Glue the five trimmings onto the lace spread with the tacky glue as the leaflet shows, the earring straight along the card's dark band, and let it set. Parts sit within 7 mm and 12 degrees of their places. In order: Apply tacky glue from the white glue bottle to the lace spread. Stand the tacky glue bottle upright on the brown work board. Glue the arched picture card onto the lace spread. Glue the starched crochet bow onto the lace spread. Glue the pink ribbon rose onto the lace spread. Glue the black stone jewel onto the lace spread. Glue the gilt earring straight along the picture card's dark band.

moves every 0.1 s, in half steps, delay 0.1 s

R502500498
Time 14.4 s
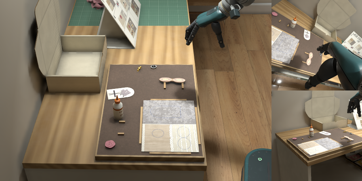C539 R557702554501600500402501522096t515488623i521606624m504606625r487607622l472604602e588653632

B502503502
B506512506
B512525513
B518538519
B522548525
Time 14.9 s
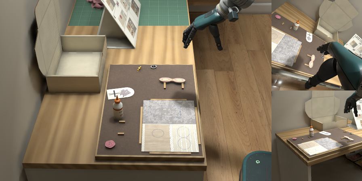C539 R553702546501600499402501520096t515488623i521606624m504606625r487607622l472604602e584653626

B525555528
B527559530
B527559530
B526557529
B524551527
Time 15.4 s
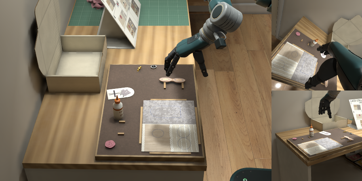C539 R535703507501600500400501509096t515488623i521606624m504606625r487607622l472604602e559653592

B520543523
B515533518
B510522511
hold
hold
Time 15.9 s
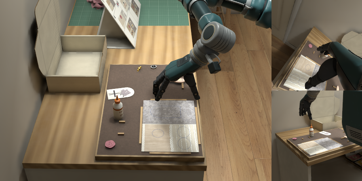C539 R527703482501600500400501503096t515488623i521606624m504606625r487607622l472604602e543653566

hold
hold
hold
hold
hold
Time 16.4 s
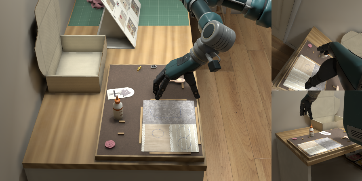C539 R527702483501600500400501503096t515488623i521606624m504606625r487607622l472604602e543653566

hold
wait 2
Ri501500500r500492501l500499501
Ri502500500m501500500r500462496l502480507
Rm502500500r502437471l505448498
Ri502500500m502500500r502447450l507438471
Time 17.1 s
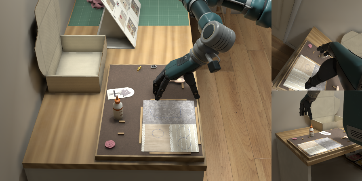C539 R527702483501600500400501503096t515488623i522605624m504606625r487593623l472599605e543653566

Rr502474452l505459452
Rr501496473l502487464
Rl500500483
hold
R486512520488502502500t500505501i500492501m500494500r500500499l501501497
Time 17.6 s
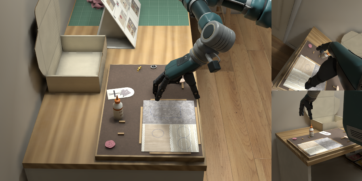C539 R527702483501600500400501503096t515488623i524605624m506606625r490540567l478538563e543653566

R457532560466504504500t500511501i500486501m500489500
R437550593448506507500t500512501i500486500m500488500
R433554605442508507500t500511500i500496500m500489500
R434554601443508509500t500505500i500498500m500495500
R434554597445508509500i500498500m500499500
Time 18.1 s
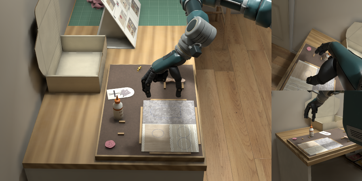C539 R515711498497595469400499507076t515501624i524591625m506593625r490540566l479539560e550669594

R433556595445508509500t500506501i500495500m500498500r500500499l500500499
R432558597443508509500t500501500i500499500m500498500
R431558595443508509500
R431558595444508507500
R438558582448508507500r500500501
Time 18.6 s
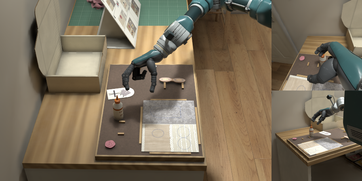C539 R497724521488568428401498515069t515505625i524589625m506589625r490540566l479539559e576689620

R444556568455508508500
R455550546465506507500
R469542528474504503500
R481532510484502502500
R490522499
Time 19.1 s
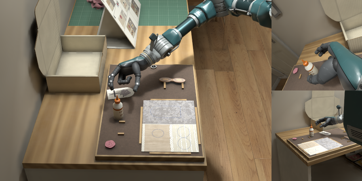C539 R484737536481537409402500520070t515504624i524589625m506589625r490540566l479539559e581698621

R497512494
hold
hold
hold
hold
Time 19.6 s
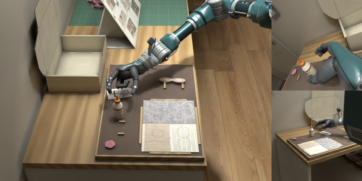C539 R482740536481535408402500521070t515504624i524589625m506589625r490540566l479539559e580700620

hold
R503498496
hold
R503498496
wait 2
R499508478t500505500i500495500m500495500
R493516461498502500500
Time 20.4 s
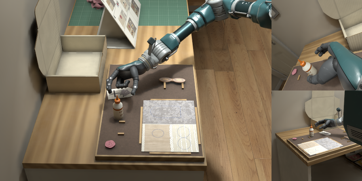C539 R482739536480535408402500521070t515504624i524589625m506589625r490540566l479539559e580700620

R492522453t500505500i500495500m500495500
R493522459t500505500i500495500m500495500
R493520463500500502500t500505500i500495500m500495500
R494518467t500505500i500495500m500495500
R497514474t500504500i500495500m500495500
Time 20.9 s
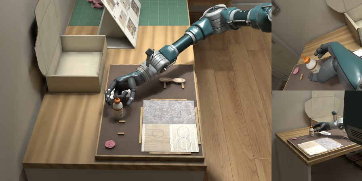C539 R480745525480534408402500521053t515512624i524580625m506581625r490540566l479539559e578712613

R500510482t500504500i500495500m500495500
Rt500504500i500495500m500495500
R501500496t500504500i500495500m500495500
Rt500504500i500495500m500495500
Rt500504500i500495500m500495500
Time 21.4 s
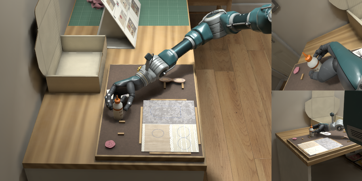C539 R479747523480534408402500521040t515518624i524572625m506573625r490540566l479539559e578716610

Rt499504500i500495500m500495500
Rt499504500i500495500m500495500
Rt500504500i500495500m500495500
Rt500502499i500499499m500499499
Rt501508498i499497499m500497498r500500498l500500499
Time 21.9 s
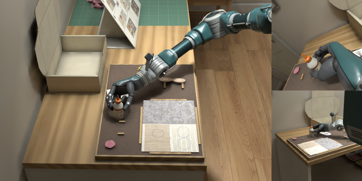C539 R479747523480534408402500521031t515521625i524567626m506567626r490540566l479539559e578716610

Rt501514497i499495498m500495497r500500497l500500497
Rt501515497i499493498m500493498r500500497l501500497
Rr500500497
Rr500500497l501501498
Rr500500497l500500498
R502496498r500500497l500500498
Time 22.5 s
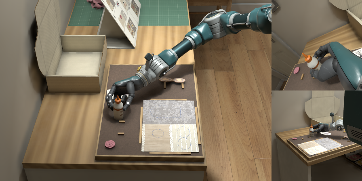C539 R479747523480534408402500521029t515523624i524567625m506567625r490540562l479540556e578716610

R503480496500500498500r500500497l500500498
R505462495497502494500
R511456491488504485500r500501498l500501498
R518462484480508472500
R525472477470512457500e504500503
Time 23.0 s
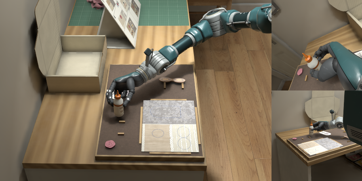C539 R480741522480531407403506523029t515523624i524566625m506567625r490540558l479540553e578715612

R532482470463516446500r500501499l500501499e506508499
R536490467458518441500
R538492465458518437500
R540494467459518435500t502514497r499501499
R540494465461516434500
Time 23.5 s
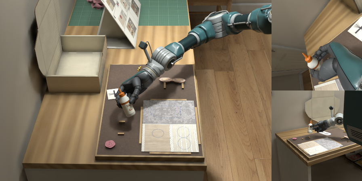C539 R487736515477510403422557525029t515523624i524566625m506567625r490541557l478542551e580718611

R540496465463516434500
R538496465465516432500
R540496465469516429500
R540498463471514429500
R540498463473514429500e482500486
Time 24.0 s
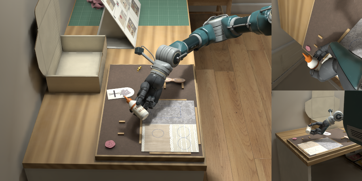C539 R497734507464498407474596508029t515523624i524566625m506567625r490542556l478542551e578721608

R540500463475514429500
R538502465477512426500
R538504465479510426500
R538504465482510424500
R538504463486508423500
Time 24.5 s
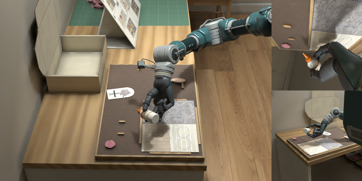C539 R506735498453506412538591486029t515523624i524567625m506567625r490542556l478542551e574722603

R536506463490504425500
R534510465493502426500
R530514470494502436500
R523516477496500450500
R516514484498500468500
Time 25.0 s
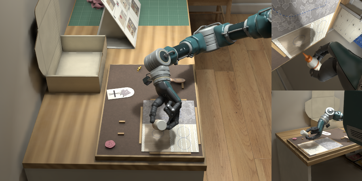C539 R515738490460528412585547477029t516523624i524567625m506567625r490542556l478542551e568724594

R509512491500500484500
hold
hold
hold
R498514500
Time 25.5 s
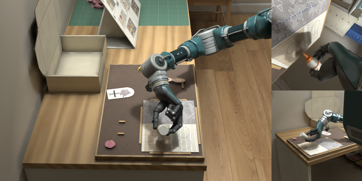C539 R517741488465533412591533476029t516523624i524567625m506567625r490542556l478542551e567726592

R496526502500498500500
R496530502
R496524502
R500514500
hold
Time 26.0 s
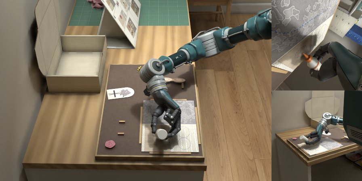C539 R516747489466533412592533477029t516523624i524567625m506567625r490542556l478542551e568727591

R505494495
R511488493
R528486482
R549486470
R567492457
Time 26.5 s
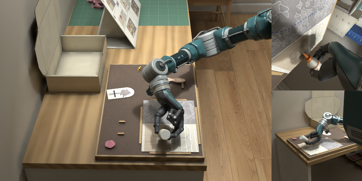C539 R520745486466533412591533477029t516523624i524567625m506567625r490542556l478542551e568727591

R578498450
R573506454t500514497i499494499r500501499
R558510464500500500500
R534514480
R517512492
